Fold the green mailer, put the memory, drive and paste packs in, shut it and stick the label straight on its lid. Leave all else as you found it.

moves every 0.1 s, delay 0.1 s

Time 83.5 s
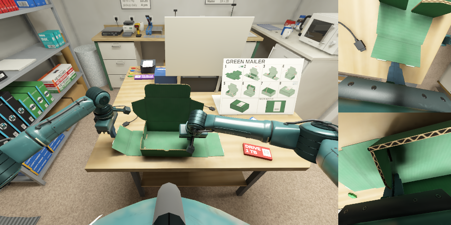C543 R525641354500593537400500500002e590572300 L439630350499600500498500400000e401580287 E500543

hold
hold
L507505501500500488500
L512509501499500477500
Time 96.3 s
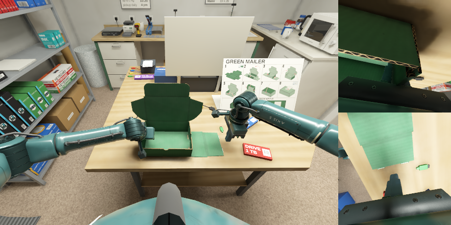C543 R566635347500600500501500600000e610570286 L472640357502584553400501502014e407578293 E500543

R493521501
R494521501
R496514501
R493508501
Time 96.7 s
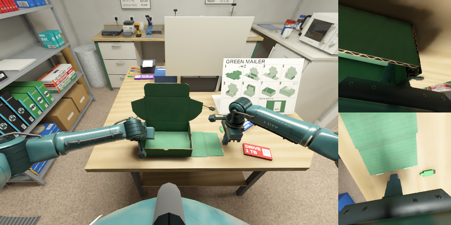C543 R564642347500600500501500600000e607573287 L472640357502584553400501502014e407578293 E500543

R491503501
R491502502
R494501502
R493497502
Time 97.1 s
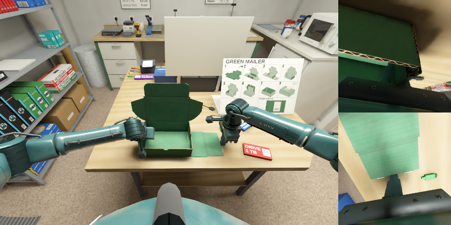C543 R562643347501600500501500600000e606574288 L472640357502584554400501502014e407578293 E500543

R492493502
R491488501
R490486501
R487484501
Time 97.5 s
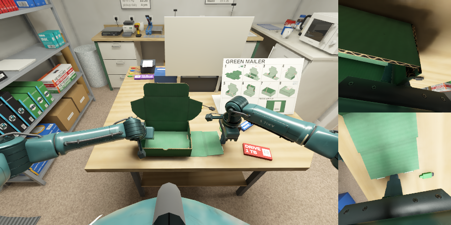C543 R561639347502600500502500600000e606573288 L471640357502585553400501502014e406578293 E500543

R485484501
R484485501
R484489501
R488494501
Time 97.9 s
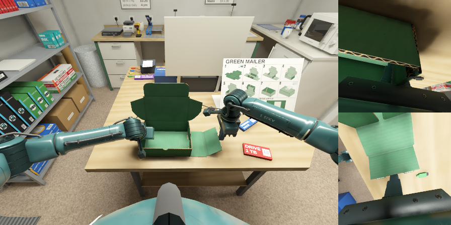C543 R557632347502600500501500600000e606570290 L471640357502584553400501502014e406578293 E500543

hold
hold
hold
R493505501500500513500
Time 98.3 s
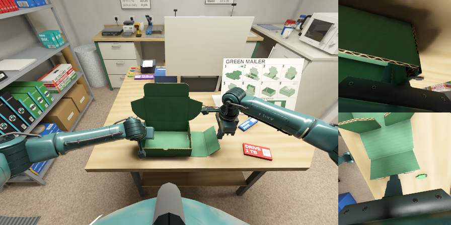C543 R556631347501600500501500600000e605570291 L471640357502585553400501502014e406578293 E500543

R488509501500500523500
R487514502500500522500
R486518502500500516500
R485520502500500509500
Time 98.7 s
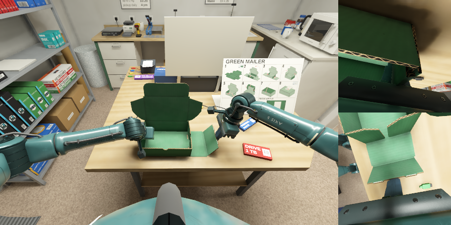C543 R552634347474597500501500600000e608573286 L471640357502584553400501502014e406578293 E500543

R485521501
R485521500
R491506502
R493497501
